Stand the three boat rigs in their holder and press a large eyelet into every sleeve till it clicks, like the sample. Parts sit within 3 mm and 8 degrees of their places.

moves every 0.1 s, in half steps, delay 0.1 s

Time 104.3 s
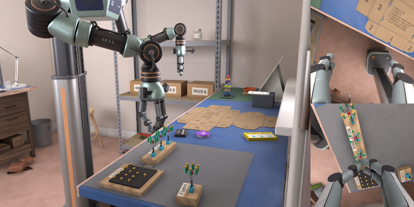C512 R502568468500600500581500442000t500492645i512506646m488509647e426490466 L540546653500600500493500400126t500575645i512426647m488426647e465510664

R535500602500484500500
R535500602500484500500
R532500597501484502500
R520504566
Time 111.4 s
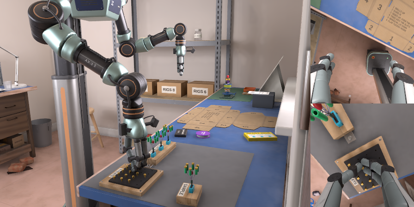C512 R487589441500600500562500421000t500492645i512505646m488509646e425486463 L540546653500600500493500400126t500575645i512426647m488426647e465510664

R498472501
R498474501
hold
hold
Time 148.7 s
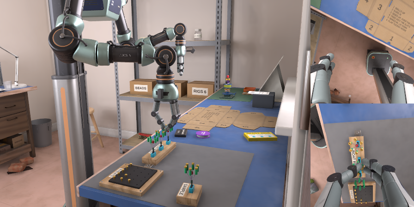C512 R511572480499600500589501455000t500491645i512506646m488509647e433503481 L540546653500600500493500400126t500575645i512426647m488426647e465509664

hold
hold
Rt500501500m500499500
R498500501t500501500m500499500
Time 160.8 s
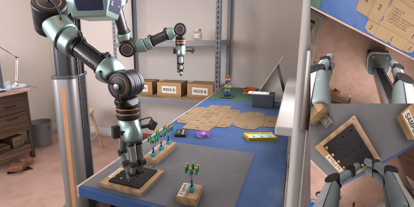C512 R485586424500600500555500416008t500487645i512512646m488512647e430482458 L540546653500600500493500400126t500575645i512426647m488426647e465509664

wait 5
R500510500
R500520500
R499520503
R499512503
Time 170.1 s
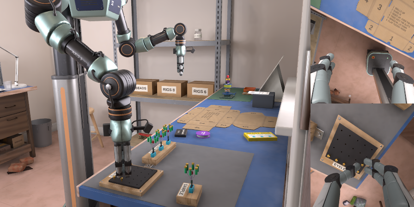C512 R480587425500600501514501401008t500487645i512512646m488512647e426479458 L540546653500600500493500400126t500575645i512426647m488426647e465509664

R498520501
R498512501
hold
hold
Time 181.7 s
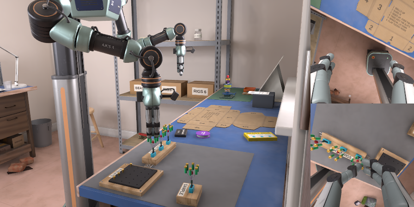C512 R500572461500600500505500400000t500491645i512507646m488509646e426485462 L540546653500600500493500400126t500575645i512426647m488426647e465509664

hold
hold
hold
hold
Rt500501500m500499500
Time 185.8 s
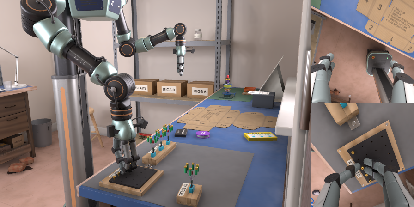C512 R479590439500600500561500421007t500487645i512511646m488512647e421481461 L540546653500600500493500400126t500575645i512426647m488426647e465509664

Rt500504500
Rt500504500i500495500m500495500
Rt500501499i500499499m500498499
Rt500501499
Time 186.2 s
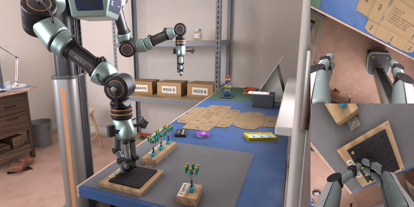C512 R479590439500600500561500421000t500491646i512505646m488508647e421481461 L540546653500600500493500400126t500575645i512426647m488426647e465509664

hold
R498498501t500502499
R498494501
R498490501
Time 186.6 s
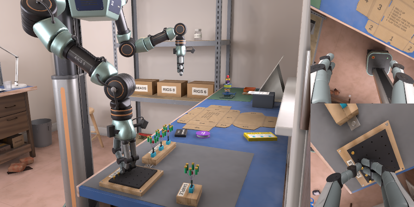C512 R479590439500600500561500421000t500490645i512506646m488508646e421482461 L540546653500600500493500400126t500575645i512426647m488426647e465510664

R498482501
R498474501
R497476502
R498484501
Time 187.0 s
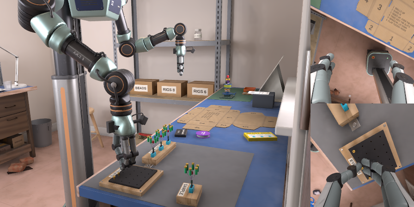C512 R479586439500600500561500421000t500491645i512506646m488508646e420477458 L540546653500600500493500400126t500575645i512426647m488426647e465509664

hold
hold
hold
R511468517500498500500
R525440534500496500500
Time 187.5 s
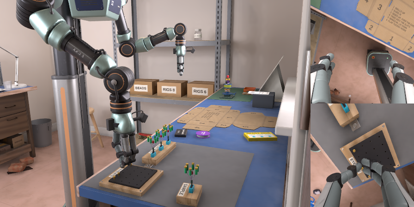C512 R479585439500600500561500421000t500491645i512506646m488508646e420476457 L540546653500600500493500400126t500575645i512426647m488426647e465509664

R534434547500494500500
R541440557500494500500
R550450560501494502500
R556462558501494502500
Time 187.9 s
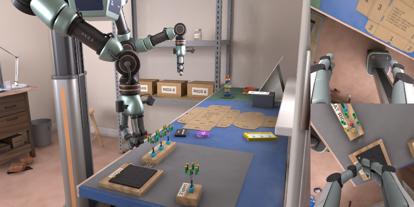C512 R486573448500600500564500423000t500491645i512506646m488508646e423466451 L540546653500600500493500400126t500575645i512426647m488426647e465510664

R562480557500494500500
R566494555499494498500
R551504540
R526510521500498500500
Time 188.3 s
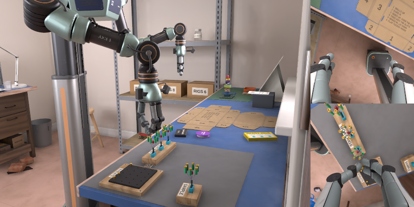C512 R501568461500600500568500426000t500491645i512506646m488508646e427484461 L540546653500600500493500400126t500575645i512426647m488426647e465510664

R508514509
R499512503
R498508501
R498506501
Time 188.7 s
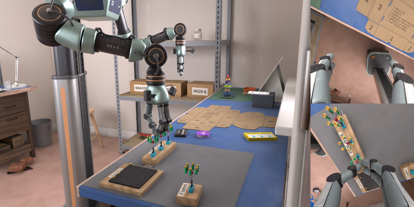C512 R503571462499600500568500427000t500491645i512506646m488508646e428488464 L540546653500600500493500400126t500575645i512426647m488426647e465509664

R498504501
R497502499
hold
hold
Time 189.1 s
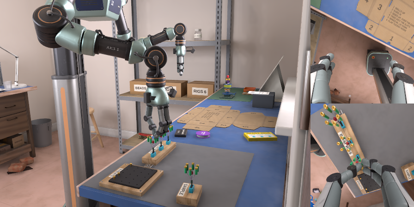C512 R503572462500600500568500427000t500491645i512506646m488508646e428489465 L540546653500600500493500400126t500575645i512426647m488426647e465509664

R498498501
hold
hold
Rt500501500m500499500
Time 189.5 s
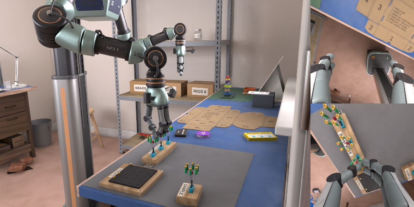C512 R503572462500600500568500427000t500491645i512506646m488508646e428489465 L540546653500600500493500400126t500575645i512426647m488426647e465509664

R498500501t500501500m500499500
Rt500498500i500502500m500502500
Rt500497500i500503500m500502500
hold
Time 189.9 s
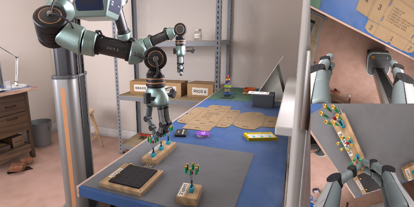C512 R503573462500600500568500427000t500490645i512506646m488509647e428489466 L540546653500600500493500400126t500575645i512426647m488426647e465509664

Ri500503500m500502500
R498494501
R498490501i500502501
R486484490i500502501
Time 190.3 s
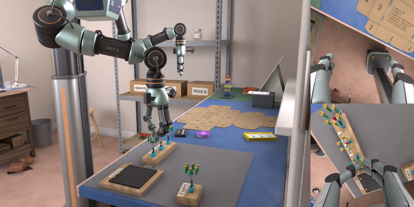C512 R503572462500600500568500427006t500488645i512510646m488511647e428489465 L540546653500600500493500400126t500575645i512426647m488426647e465509664

R461478471500502500500t500499500
R441480455502504499500
R431492445502506499500
R434512441500506500500
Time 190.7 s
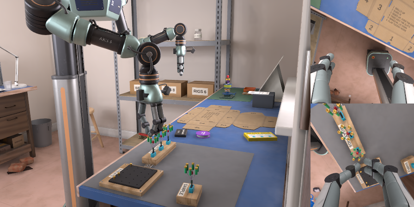C512 R495569455500600500567500426007t500487645i512511646m488512647e424470453 L540546653500600500493500400126t500575645i512426647m488426647e465509664

R444530442500506500500
R450542440500506500500
R451546439500506500500
R455550444
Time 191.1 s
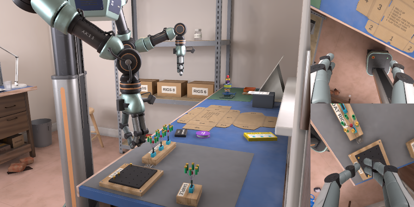C512 R484575444500600500564500423008t500487645i512511646m488512647e423466451 L540546653500600500493500400126t500575645i512426647m488426647e465509664

R464552454500502500500
R477542472
R488520489498502501500
R497502499
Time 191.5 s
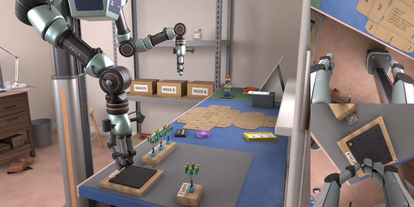C512 R477586434500600501562501422008t500487645i512511646m488512647e421475456 L540546653500600500493500400126t500575645i512426647m488426647e465509664

hold
hold
hold
hold
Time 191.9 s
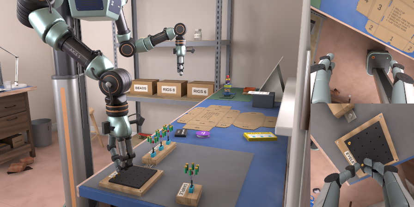C512 R477586434499600500562501421008t500487645i512511646m488512647e421475457 L540546653500600500493500400126t500575645i512426647m488426647e465509664

R498498501
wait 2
R498510501
R498520501
R497520502
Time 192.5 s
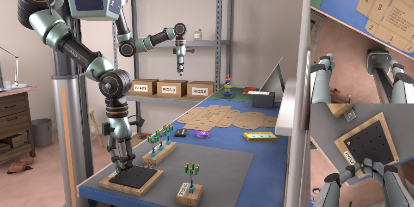C512 R477588434499600500562501421008t500487645i512511646m488512647e422478458 L540546653500600500493500400126t500575645i512426647m488426647e465510664

R498512501
R499506503
hold
Rm500501500
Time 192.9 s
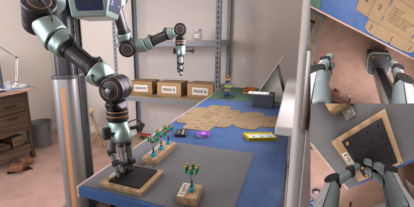C512 R477590434499600500562501421007t500487645i512511646m488511646e422480460 L540546653500600500493500400126t500575645i512426647m488426647e465509664

Rt500503500i500497500m500496500
Rt500504500i500496500
Rm500496500
Rt500504500i500496500m500496500
Rt500499500i500501500m500499500
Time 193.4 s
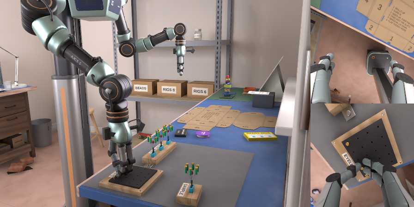C512 R477590434499600500562501421001t500490645i512508646m488508647e422480460 L540546653500600500493500400126t500575645i512426647m488426647e465509664

Rt500501499i500500499m500499499
hold
R496498501t500503500i500498500m500498500
R496496501
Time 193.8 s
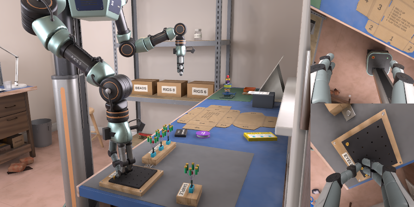C512 R477590434499600500562501421001t500490645i512507645m488508646e422480460 L540546653500600500493500400126t500575645i512426647m488426647e465510664

R498492501
R498486501
R498478501t500502499i500499500m500496498
R498472501
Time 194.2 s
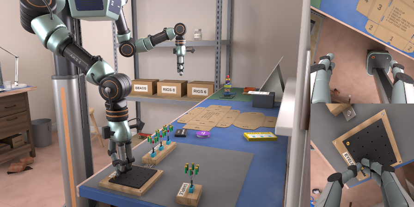C512 R477588434499600500562501421000t500491646i512506646m488508647e421477458 L540546653500600500493500400126t500575645i512426647m488426647e465510664

R498480501
R498490501
hold
hold
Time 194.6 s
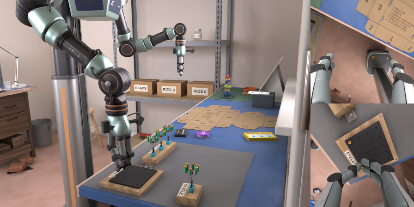C512 R477585434499600500562501421000t500491645i512505646m488508647e421474456 L540546653500600500493500400126t500575645i512426647m488426647e465509664

R516468523499490498500
R535438549499482498500
R548428567500474500500
R553438575501472502500
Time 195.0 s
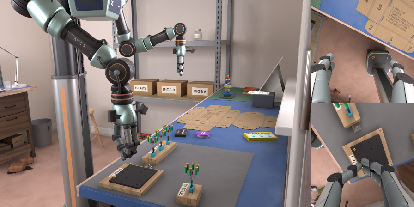C512 R483575442500600500570500429000t500491645i512505646m488508647e423466451 L540546653500600500493500400126t500575645i512426647m488426647e465509664

R559452581501470502500
R565466579502468499500
R570482578502466499500
R569494574500470500500
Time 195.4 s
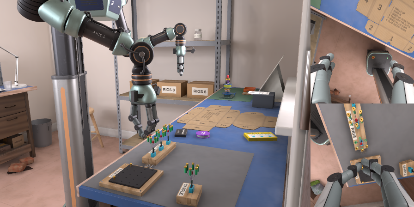C512 R497568458499600500585501447000t500491645i512505646m488508647e425477456 L540546653500600500493500400126t500575645i512426647m488426647e465509664

R552504556500480500500
R526510528
R508514512
R499512503
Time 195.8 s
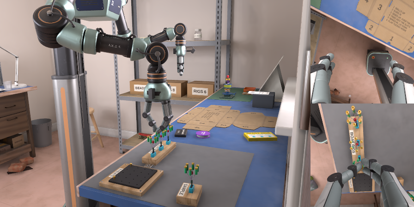C512 R504570466499600500589501455000t500491645i512505646m488508647e428489466 L540546653500600500493500400126t500575645i512426647m488426647e465509664

R497508499
R497504499
R498504501
R498504501
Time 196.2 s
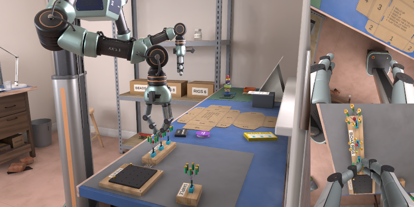C512 R504572466499600500589501455000t500491645i512505646m488508647e428491468 L540546653500600500493500400126t500575645i512426647m488426647e465509664

hold
hold
R498498501
hold
hold
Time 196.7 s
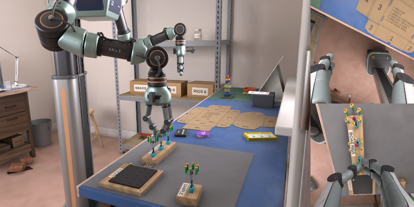C512 R504572466499600500589501455000t500491645i512505646m488508647e428492468 L540546653500600500493500400126t500575645i512426647m488426647e465509664

Rt500501500m500499500
Rt500501500m500499500
R498500501t500498500i500502500m500502500
Rt500497500i500503500m500503500
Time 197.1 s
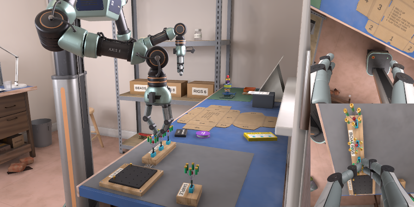C512 R504572466499600500589501455000t500491646i512505646m488508647e428492468 L540546653500600500493500400126t500575645i512426647m488426647e465509664

Rt500496500i500504500m500504500
Rm500503500
Rt500499500i500504501
hold
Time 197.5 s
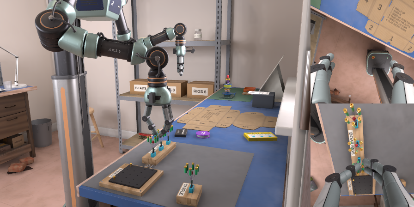C512 R504573466499600500589501455007t500487646i512510646m488512647e428492468 L540546653500600500493500400126t500575645i512426647m488426647e465509664

R498494501
R498488501
R484482487500506500500i500501500
R459478460500516500500
R439482438500524500500
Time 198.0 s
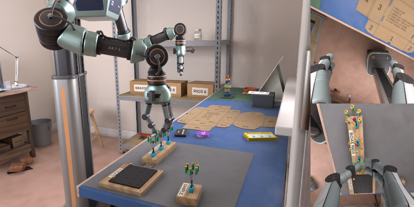C512 R503571465499600500588501453008t500487646i512511647m488512647e427489466 L540546653500600500493500400126t500575645i512426647m488426647e465510664

R428492426500530500500
R430510422502532499500
R439530423502532499500
R440542422500532500500
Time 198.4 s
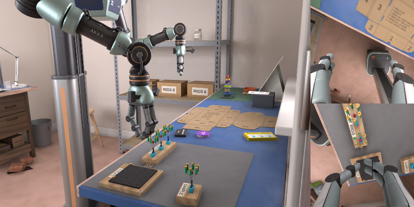C512 R490570450499600501577501437008t500487646i512512647m488512647e424467451 L540546653500600500493500400126t500575645i512426647m488426647e465509664

R442546425498532501500
R446550428497530499500
R454554439499524498500
R469544461500516500500
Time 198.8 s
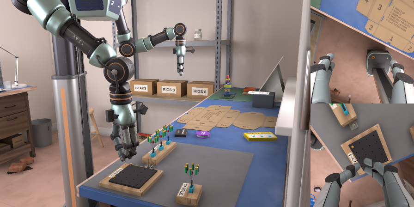C512 R477581432500600500559500419008t500487646i512512647m488512647e422471454 L540546653500600500493500400126t500575645i512426647m488426647e465509664

R484522484
hold
hold
hold
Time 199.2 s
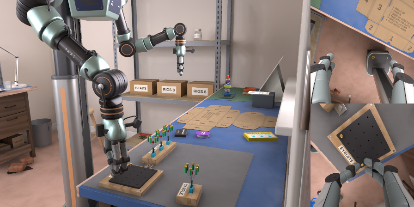C512 R474586429500600501555501416008t500487646i512512647m488512647e422474456 L540546653500600500493500400126t500575645i512426647m488426647e465509664

hold
hold
hold
R498510501
R498520501
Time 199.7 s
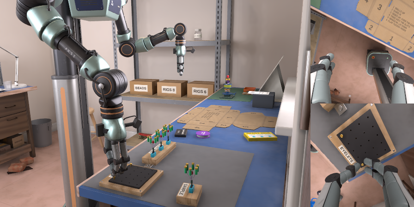C512 R474586429500600500555501416008t500487646i512512647m488512647e422475456 L540546653500600500493500400126t500575645i512426647m488426647e465509664

R499520503
R499512503
R498506501
hold
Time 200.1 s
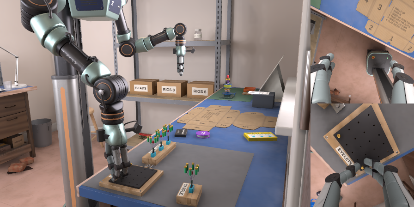C512 R474590429500600501555501416008t500487646i512512647m488512647e423479459 L540546653500600500493500400126t500575645i512426647m488426647e465509664

hold
Rt500505500i500495500m500495500
hold
Rt500506500i500495500m500494500
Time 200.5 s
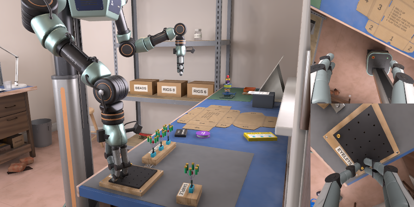C512 R474590429500600500555501416005t500489646i512510647m488511647e423479459 L540546653500600500493500400126t500575645i512426647m488426647e465509664

Rt500505500i500495500m500494500
Rt500502499i500499499m500498499
R497502502
hold
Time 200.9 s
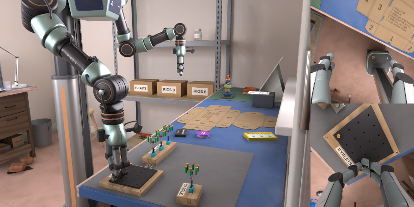C512 R474590429500600500555501416000t500491646i512505647m488508648e423479459 L540546653500600500493500400126t500575645i512426647m488426647e465509664

R497500502
R497496502
R497492502
R498486501
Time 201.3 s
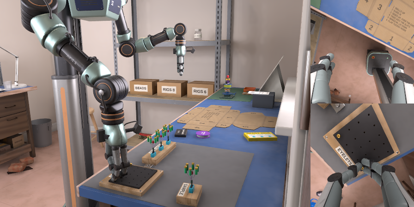C512 R474590429499600500555501416000t500491645i512506646m488509647e422478458 L540546653500600500493500400126t500575645i512426647m488426647e465510664

R498478501
R498470501
R498478501
hold
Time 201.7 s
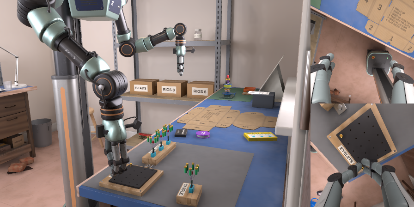C512 R474585429500600500555500416000t500491645i512506646m488509647e422473455 L540546653500600500493500400126t500575645i512426647m488426647e465509664

R498498501
hold
R501492504
R513472520500492500500
R527450540500484500500
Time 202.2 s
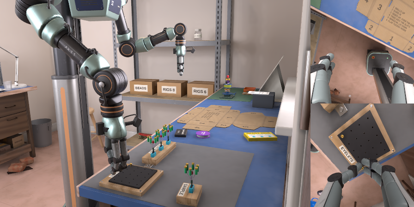C512 R475584429500600501555501417000t500491645i512506646m488509647e422471454 L540546653500600500493500400126t500575645i512426647m488426647e465510664

R539446561500476500500
R545452571500472500500
R548458571500472500500
R548460571500472500500
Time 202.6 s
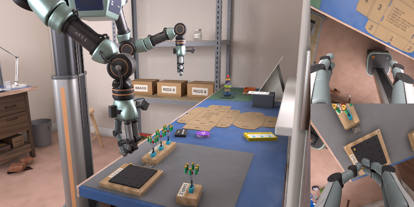C512 R484574442499600500569500428000t500491645i512506646m488509647e424464450 L540546653500600500493500400126t500575645i512426647m488426647e465510664

R547468577502470499500
R544478579502470499500
R542490583500468500500
R539498582500470500500
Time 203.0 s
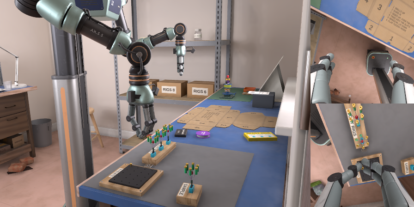C512 R492568456500600500582501442000t500491645i512506646m488509647e424470453 L540546653500600500493500400126t500575645i512426647m488426647e465510664

R528504563500482500500
R515510536
R503514512500498500500
R498512504
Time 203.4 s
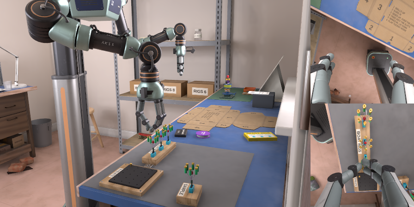C512 R499569469499600500589501454000t500491645i512506646m488509647e424486464 L540546653500600500493500400126t500575645i512426647m488426647e465509664

R497508499
R497504499
R498504501
R498504501
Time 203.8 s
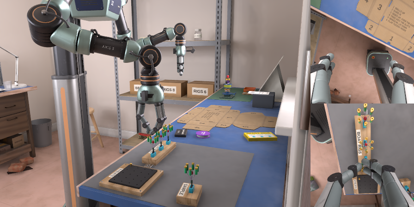C512 R499572469499600500589501455000t500491645i512506646m488509647e424489466 L540546653500600500493500400126t500575645i512426647m488426647e465509664

hold
hold
hold
hold
hold
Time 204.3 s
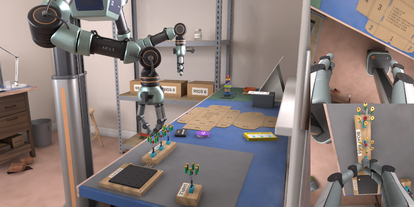C512 R499572469499600500589501455000t500491645i512506646m488509647e424489467 L540546653500600500493500400126t500575645i512426647m488426647e465509664

Rt500501500m500499500
R498500501t500501500m500499500
Rt500498500i500502500m500502500
Rt500497500i500503500m500503500
